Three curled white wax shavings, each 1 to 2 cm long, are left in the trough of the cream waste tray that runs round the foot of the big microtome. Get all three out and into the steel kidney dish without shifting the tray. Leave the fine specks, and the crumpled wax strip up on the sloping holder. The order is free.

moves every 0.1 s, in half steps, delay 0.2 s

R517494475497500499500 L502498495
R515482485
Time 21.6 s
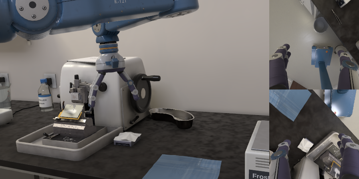C511 R484560505504600491405501468126t500425646i512574647m488574647e530486441 L304542511500600500595500532126t500575645i512426647m488426647e329448437

hold
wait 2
R521498473 L504496494
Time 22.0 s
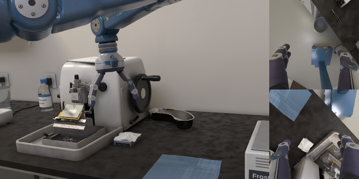C511 R484558506504600492405502468126t500425646i512574647m488574647e528478443 L303542511501600499595500532126t500575645i512426647m488426647e329448437

hold
hold
hold
R515494476t500501500i500499500m500499500
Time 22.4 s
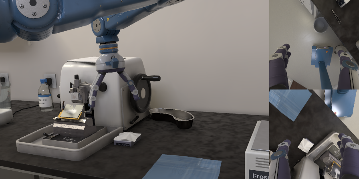C511 R484559506504600492405501468126t500425646i512574647m488574647e528478443 L304542511500600499595500532126t500575645i512426647m488426647e328448437

R509492485499494503500t500512500i500488500m500488500
R498488495502486504500
R486486504502480505500t500511499i500489499m500489499
R480486509502476505500t500507499i500490499m500490499
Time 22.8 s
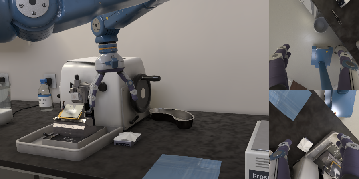C511 R483559507503600492406500465119t500431646i512567647m488567647e527475444 L304542511500600499595500532126t500575645i512426647m488426647e328448437

R478486514502470504500t500506500i500489500m500489500
R479486516503466503500t500506500i500488500m500488500
R479488516504466505500t500506500i500488499m500488499
R480488515502466505500t500507500i500488495m500488495
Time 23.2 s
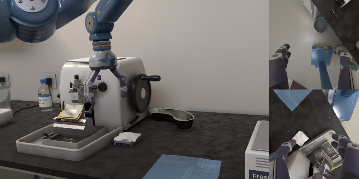C511 R477557512503600495414499448095t500441646i512554647m488554647e517458450 L303542511500600499595500532126t500575645i512426647m488426647e328448437

R480486515502466504500t500508500i500488490m500488490
R479486516503464503500t500509500i500487485m500487485
R477488517503466503500t500509497i500489489m500489489
R477488517503466503500t500509493i500489493m500489493 L502498495
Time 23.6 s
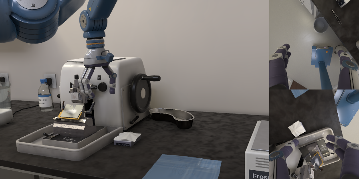C511 R471555518501600497430499429071t500450646i512538640m488538640e505449456 L304542511500600499595500532126t500575645i512426647m488426647e328448437

R478488519503468503500t500509490i500490498m500490498
R478488519503472501500t500512486i500489499m500489499
R479488518503478501500t500511490i500495500m500495500
R482490514503484501500t500509494i500495500m500495500
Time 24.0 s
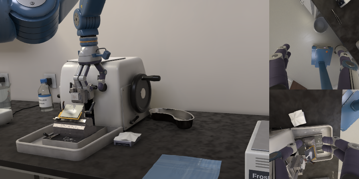C511 R465553524500600500449500414046t500462638i512525631m488525631e495444460 L304542511500600499595500532126t500575645i512426647m488426647e329448437

R492494506501492502500t500506498
Rt500505500
R508498492500500500500t500509500
Rt500505499i500498499m500498499
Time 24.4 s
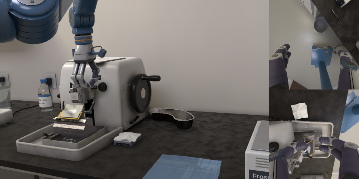C511 R461552528499600501458501409029t500473629i512519631m488519631e487441463 L303542512500600499595500532126t500575645i512426647m488426647e329448437

Rt500505500i500499500m500499500
R508504492t500502499i500497499m500497499e463520530 L502504495e491560528
R508516492t500502500i500501500m500501500e463532530 L502516495e491570528
R508530492t500501500i500501500m500501500e461546530 L502530495e491586528
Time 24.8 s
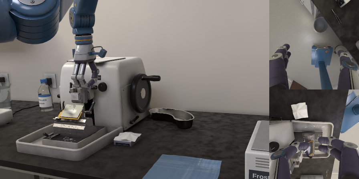C511 R461552528499600501459501409021t500479629i512518630m488518630e487441463 L304542511500600499595500532126t500575645i512426647m488426647e329448437

R508540492e459556531 L502542495e489596529
R506550493e458562534 L502552495e490602531
R506554493e459564536 L502554495e490602531
R506548493e460562533 L500550496e489600529
